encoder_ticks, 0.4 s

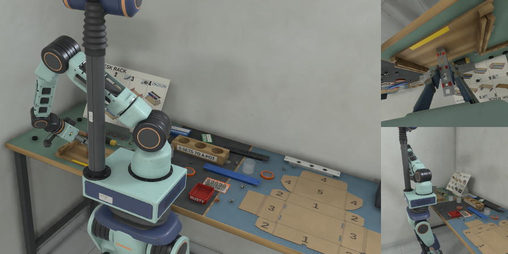R joints -105 50 -20 107 -42 48 140, 237 415 86, 71 -20 -67, 27 96 -1, 26. Torso joints 426. Base. Camera -979 -529 962, 83 33 -45, 41 -91 9
849,2621,1815,3261,1573,2597,3642,26,426,0,0,2048

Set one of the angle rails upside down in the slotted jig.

859,2603,1819,3266,1575,2594,3624,0,427,0,0,2048
